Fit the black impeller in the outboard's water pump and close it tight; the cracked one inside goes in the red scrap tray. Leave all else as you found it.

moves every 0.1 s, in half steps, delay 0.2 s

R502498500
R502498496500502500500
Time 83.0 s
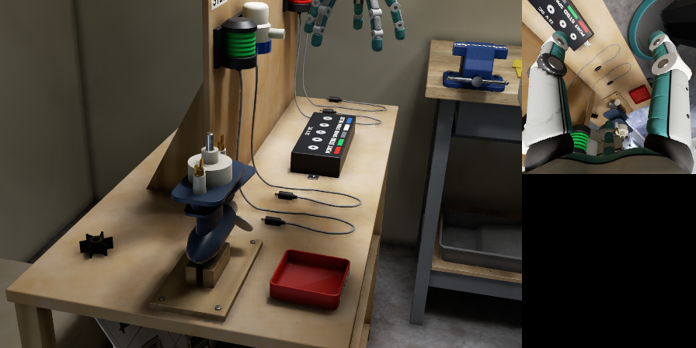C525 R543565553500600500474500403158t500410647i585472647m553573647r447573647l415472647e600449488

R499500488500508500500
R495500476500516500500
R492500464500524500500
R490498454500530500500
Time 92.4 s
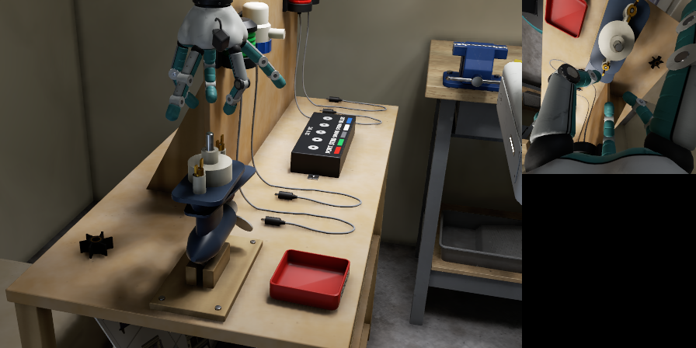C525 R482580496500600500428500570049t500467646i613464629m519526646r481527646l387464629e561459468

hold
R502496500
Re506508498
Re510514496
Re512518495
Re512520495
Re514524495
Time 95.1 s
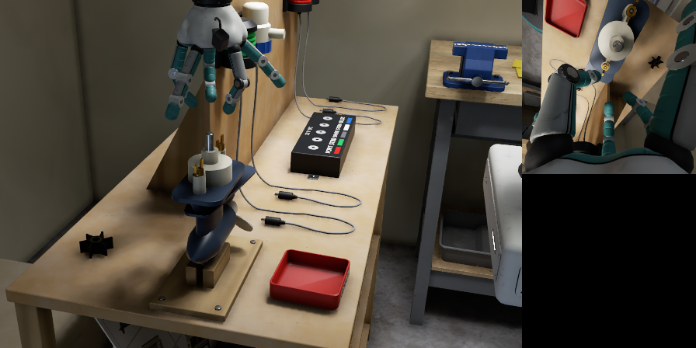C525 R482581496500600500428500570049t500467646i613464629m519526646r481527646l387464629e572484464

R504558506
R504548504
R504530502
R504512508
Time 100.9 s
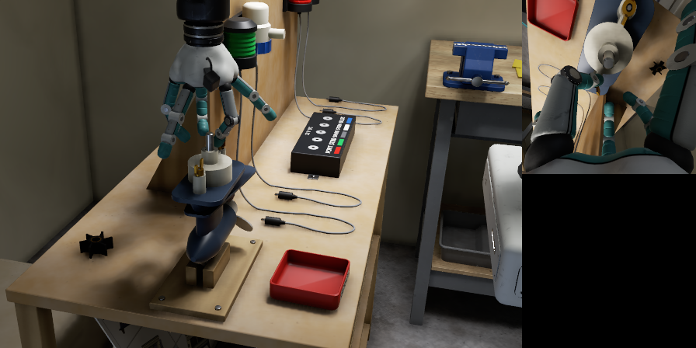C525 R481594495500600500428500569047t500470645i613464629m519526646r481527646l387464629e567486465

R502500536
R485500529
R473500515t500502500
R468498499t500504499
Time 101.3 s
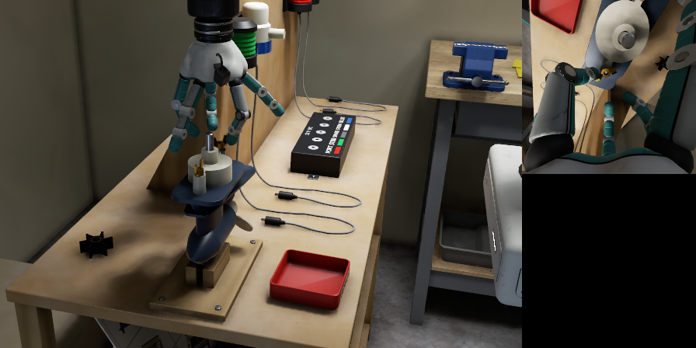C525 R481594501500600500428500570053t500461648i613464629m519526646r481527646l387464629e566487467

R471498483t500506499
R477500467t500506499
R496500458t500504499
R512498461t500502500
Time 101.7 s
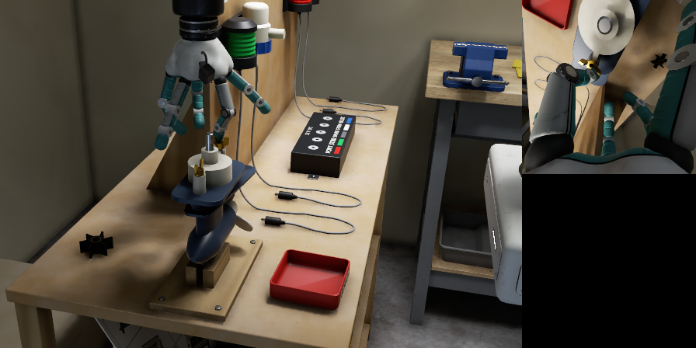C525 R476594500501600500427501569050t500467647i613464629m519526646r481527646l387464629e562489467

R531498477t500498501
R538498492t500496501
R536498510t500495501
R527498525t500495501
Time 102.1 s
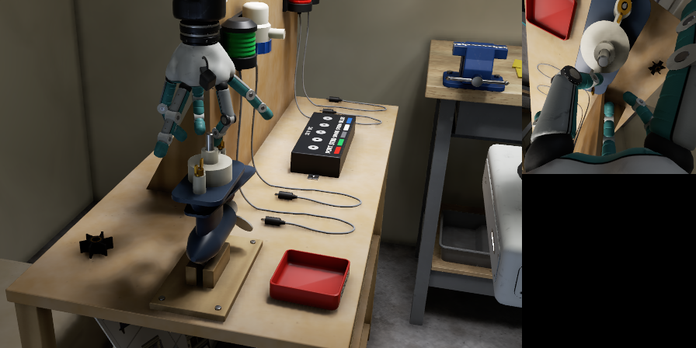C525 R480594495500600500428500569047t500471646i613464629m519526646r481527646l387464629e567486465

R512500534t500496501
R496498534t500498501
R481498525
R473500513t500502499
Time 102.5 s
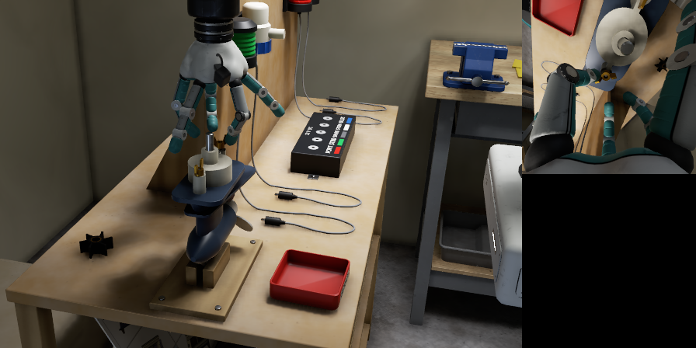C525 R482593500500600500428500570052t500463648i613464629m519526646r481527646l387464629e567487467

R472500499t500504499
R477500485t500503499
R487498479
R497498480
